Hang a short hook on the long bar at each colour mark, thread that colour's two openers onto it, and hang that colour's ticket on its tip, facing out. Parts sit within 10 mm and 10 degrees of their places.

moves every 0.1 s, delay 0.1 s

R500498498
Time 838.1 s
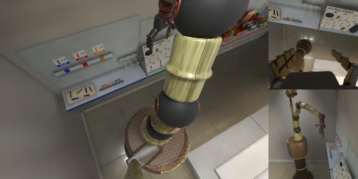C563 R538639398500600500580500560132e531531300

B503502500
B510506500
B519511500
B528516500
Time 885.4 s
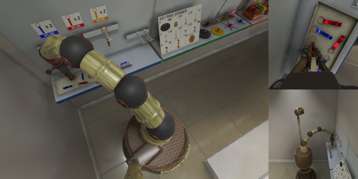C563 R379702375503600504575500434011e453580321

hold
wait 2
R501491499
R502483499
R507477500501501504500
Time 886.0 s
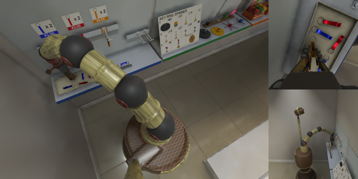C563 R379700375503600504575501434011e454578321

R514478501503503508500
R525478503506506514500
R533478504509509519500
R539478505511510521500
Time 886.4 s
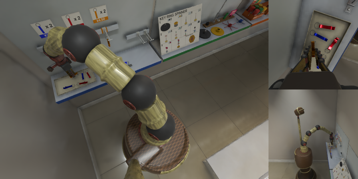C563 R387692376486598513569519430011e468563316

R542478506512511522500
R544477508513511522500
R546475509515512523500
R547473510516512523500
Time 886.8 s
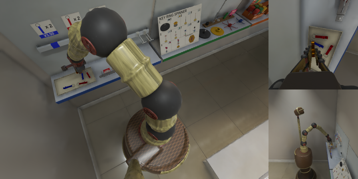C563 R406681379457582538542555428011e488549306

R547473508515512522500
R549473510516512522500
R552471512518513522500
R556469511520515523500
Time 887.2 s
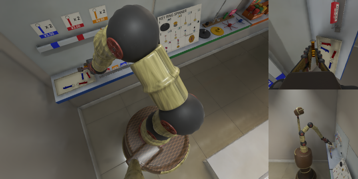C563 R426670383443554562509579439011e503545298

R557467510522516523500
R555469508521517522500
R550471508519516519500
R543474506516513517500
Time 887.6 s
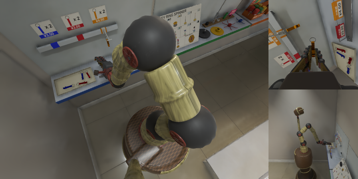C563 R445660385447522582477589461011e508549296

R535478505513511514500
R526484504510509511500
R516489503506506507500
R509493502504503504500
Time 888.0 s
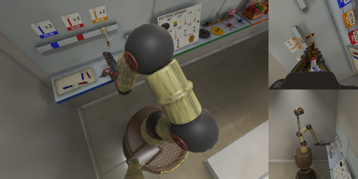C563 R456653387456502590459589478011e508553297

hold
hold
hold
hold
hold
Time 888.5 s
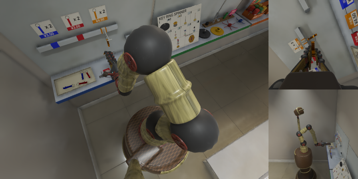C563 R457653387457500590458588480011e508554298

hold
R500499500
hold
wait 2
R500493501502500496500
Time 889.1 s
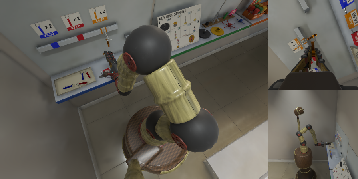C563 R457653387457500590458588480011e508554298

R498487503504500491500
R495478507507500486500
R493473510508501484500
R491474515506501488500
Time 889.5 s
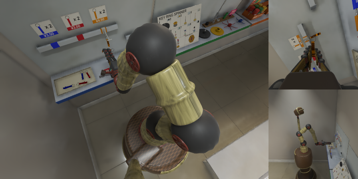C563 R454646390457500590474596488011e510550295

R491481518503500494500
R492490519
R493496518501500499500
R494501515503500495500
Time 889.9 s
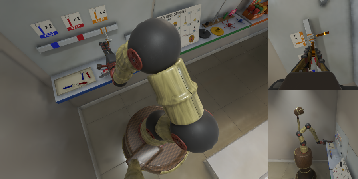C563 R450641397457500590479597491011e510549296

R494506512505500488500
R496511509509501479500
R498515508513501472500
R500516507517501467500
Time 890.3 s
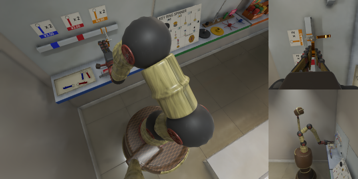C563 R448646402458500591506600503011e506552302

R502516508518501464500
R504515508518501463500
R507513508518501463500
R510511509519501463500
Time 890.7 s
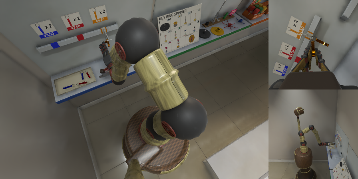C563 R449652405459498591554580526011e502557309

R512511510519502463500
R513510510519502463500
R513507510518501464500
R513505509516500468500
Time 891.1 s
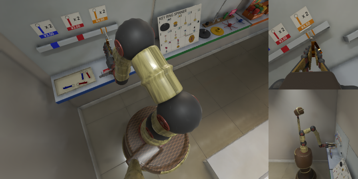C563 R454657410458495591587527541011e502562315

R511504507513500474500
R509504505509501482500
R505502503506501489500
R503500501503500495500
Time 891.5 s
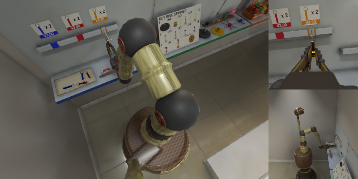C563 R457659412458494590590503543011e503564319

R502499499501500498500
R501499499
hold
hold
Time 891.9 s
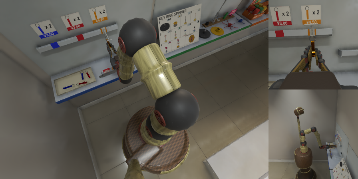C563 R457659412457494590590500543011e503564319

hold
hold
R501499499500500500511
hold
hold
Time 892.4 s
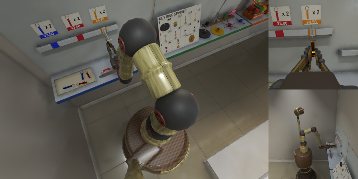C563 R457659412458494590590501543011e503564319

hold
hold
hold
R502499499
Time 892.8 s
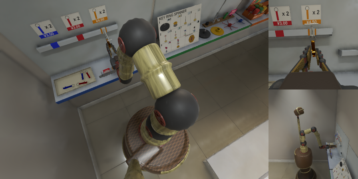C563 R457659412457494590590500543022e503564319

R504499494
R507498487
R509499481499499497500
R510501479498499492500
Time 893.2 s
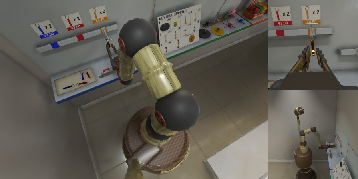C563 R459659408457495590590500543022e504563317

R506506483494498481500
R501511489491497471500
R498513493489493464500
R498516492488490462500
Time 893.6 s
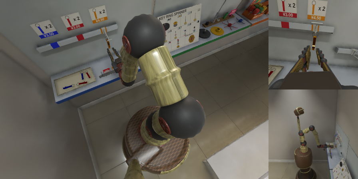C563 R460663403456516588585477547022e509552308

R499516492487488462500
R499516492486486463500
R499516492486483464500
R500516491485481465500
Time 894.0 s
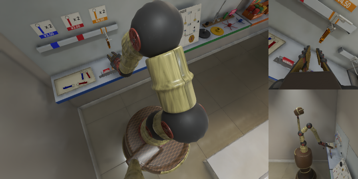C563 R459670400460554574555449566022e513542301

R500515490485479467500
R500513489484477469500
R501512489484477472500
R502511490484477476500
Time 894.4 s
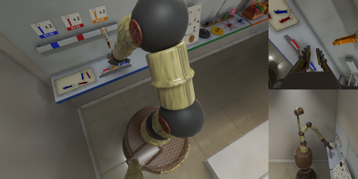C563 R459676396473583549507451587022e511539303

R501510490484478479500
R501509490485479482500
R501506492487482486500
R502504494490488491500
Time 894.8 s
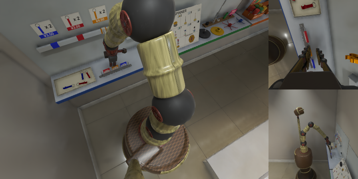C563 R459681392488596523468474591022e506541311

R502501497495493495500
R502500498498497498500
R501499499
hold
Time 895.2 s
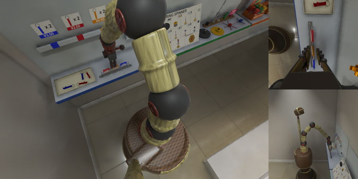C563 R459682391492598516458483589022e504542313

hold
R500505500
R499512501
R499517502
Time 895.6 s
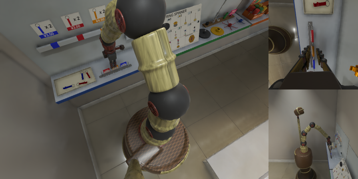C563 R459683391492598516458483589022e503543315

R499517503501500499500
R500514502
R500509500
R501504500
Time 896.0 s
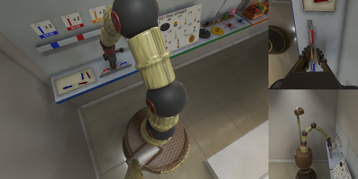C563 R459690392493598516458483589022e501546318

hold
hold
R501498500500500501486
hold
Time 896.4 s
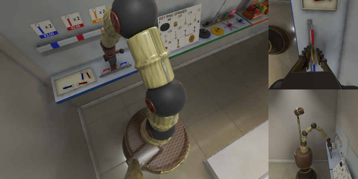C563 R459691392493598516458482589022e501546319

R501499499
hold
hold
hold
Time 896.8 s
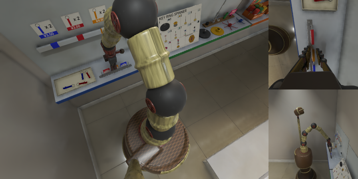C563 R459691392492598516458482589013e501546319

hold
hold
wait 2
R501490499
R502481497
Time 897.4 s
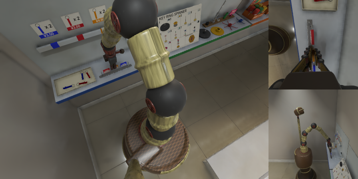C563 R459691392492598516458482589009e501546318

R503470495500500500500
R504463494499500499500
R506451494497500498500
R507440495495500498500
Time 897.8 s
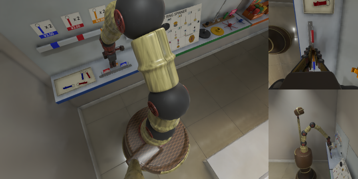C563 R460676390493599515458484589009e506540310

R507432497494500497500
R506430499493500497500
R503430504493500497500
R499433509493500497500
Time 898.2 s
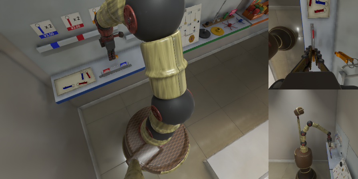C563 R462652390496600508458491590009e511534303

R495442515494500497500
R493453518496500498500
R494469516
R496482511499499499500
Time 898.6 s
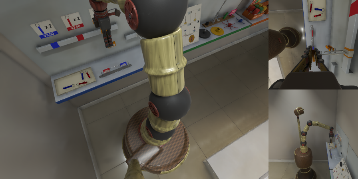C563 R460631395499600501458499591009e510534306

R498492505
hold
R501498500
hold
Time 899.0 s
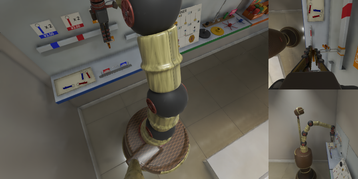C563 R459628397500600501457500590009e509534307

hold
hold
R500499501
R499499503499501501500
R499499505
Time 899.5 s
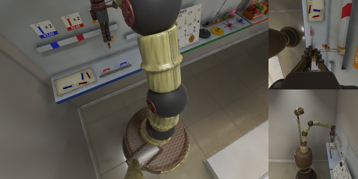C563 R458628398500600501457500590009e508535308

R500500505
R500501504
R499501504
R499501503
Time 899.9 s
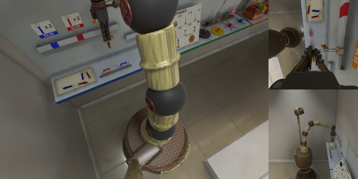C563 R458629400500600500458500591009e508536310

R500502502
R501503501
R501504500
R501505499
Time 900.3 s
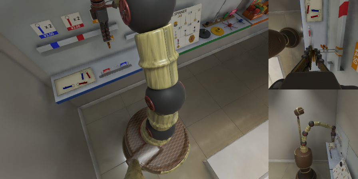C563 R458630401500600500458500591009e507536311

R501505499
R501504499
R501503499
R501504499
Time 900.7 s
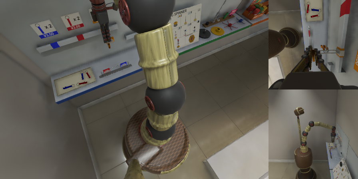C563 R457633401500600500458500591009e507537311

R501505499
R501505499
R501504499
R501503499
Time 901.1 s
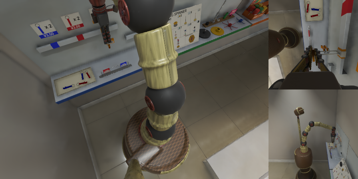C563 R457635401500600500458500591009e507537312

hold
R501499500
hold
R501499499
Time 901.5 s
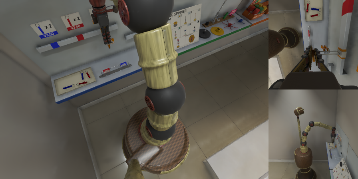C563 R457635401500600500458500591009e506537312

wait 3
R500499500
R500499501500500500513
hold
hold
